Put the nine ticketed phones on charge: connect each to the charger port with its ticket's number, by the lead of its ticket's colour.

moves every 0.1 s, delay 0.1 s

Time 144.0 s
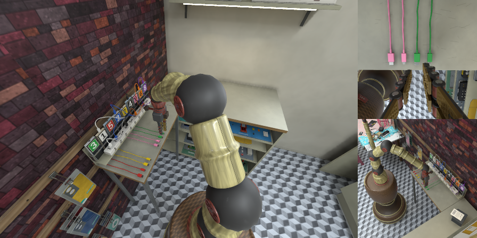C546 R472671390500600500528500596022e510547309

R484527505500503500500
R488526503
R495520501501501501500
R500514499
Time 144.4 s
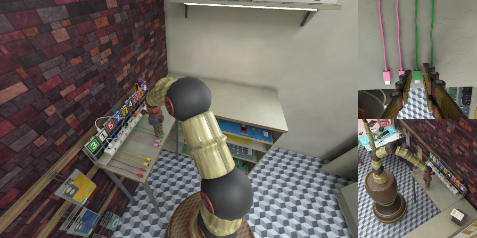C546 R465682392501600499531501595022e505552316

R502506498
hold
hold
R501500500500500500478
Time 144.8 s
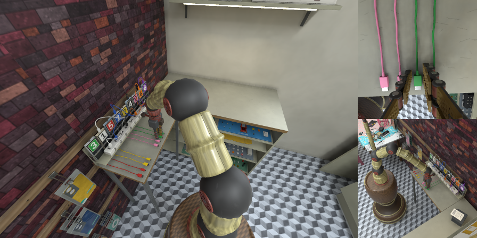C546 R465686393500600500531500595022e504554317

hold
hold
hold
R501500500
hold
